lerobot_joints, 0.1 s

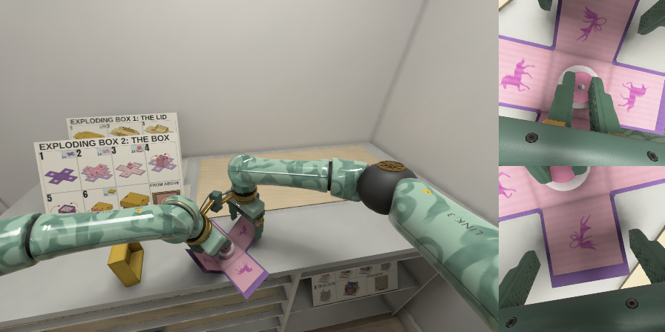R joints 92 16 -96 75 114 -97 -36, 556 -74 51, 0 -1 -100, 82 57 0, 96. L joints 90 25 -100 103 79 -60 47, 511 -6 54, 29 -41 -87, -82 -57 0, 16. Torso joints 276. Base. Camera 178 -16 530, 82 -15 -56, -18 -98 0
{"right_j1.pos": 92.1, "right_j2.pos": 16.3, "right_j3.pos": -95.6, "right_j4.pos": 74.8, "right_j5.pos": 113.8, "right_j6.pos": -97.2, "right_j7.pos": -35.6, "right_grip.pos": 87, "left_j1.pos": 90.2, "left_j2.pos": 25.4, "left_j3.pos": -100.1, "left_j4.pos": 102.5, "left_j5.pos": 79.0, "left_j6.pos": -59.9, "left_j7.pos": 46.6, "left_grip.pos": 15, "t1.pos": 276.0, "forward.pos": 0.0, "left.pos": 0.0, "turn_left.pos": 0.0}

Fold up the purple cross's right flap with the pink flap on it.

{"right_j1.pos": 92.1, "right_j2.pos": 15.9, "right_j3.pos": -97.6, "right_j4.pos": 74.6, "right_j5.pos": 109.3, "right_j6.pos": -97.3, "right_j7.pos": -34.4, "right_grip.pos": 87, "left_j1.pos": 89.6, "left_j2.pos": 24.9, "left_j3.pos": -100.4, "left_j4.pos": 101.6, "left_j5.pos": 78.7, "left_j6.pos": -59.5, "left_j7.pos": 46.3, "left_grip.pos": 15, "t1.pos": 275.4, "forward.pos": 0.0, "left.pos": 0.0, "turn_left.pos": 0.0}
